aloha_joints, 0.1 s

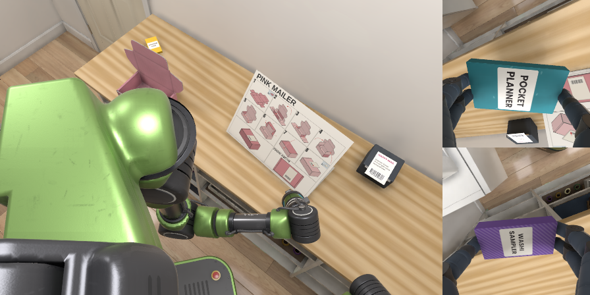R joints -21 9 101 -41 -99 -97, 544 -121 126, 14 6 -99, -36 93 0, 90, tips 0 -53 145, 12 54 146, -12 54 147. L joints -18 -7 120 -46 -110 -71, 453 199 136, 34 4 -94, -18 98 -3, 110, tips 0 63 146, 12 -64 147, -12 -63 147. Torso joints 728. Base. Camera 148 -26 1117, 9 46 -88, 98 -19 0
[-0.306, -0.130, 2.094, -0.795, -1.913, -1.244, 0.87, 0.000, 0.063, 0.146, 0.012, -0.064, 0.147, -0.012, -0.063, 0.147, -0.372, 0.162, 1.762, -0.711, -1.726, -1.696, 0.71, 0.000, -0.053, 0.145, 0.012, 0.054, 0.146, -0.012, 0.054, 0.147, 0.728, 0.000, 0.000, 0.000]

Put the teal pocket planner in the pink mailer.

[-0.307, -0.132, 2.096, -0.795, -1.913, -1.244, 0.75, 0.000, 0.049, 0.149, 0.012, -0.058, 0.148, -0.012, -0.045, 0.149, -0.373, 0.161, 1.764, -0.713, -1.726, -1.696, 0.59, 0.000, -0.036, 0.145, 0.012, 0.039, 0.146, -0.012, 0.040, 0.148, 0.728, -0.017, 0.030, 0.022]
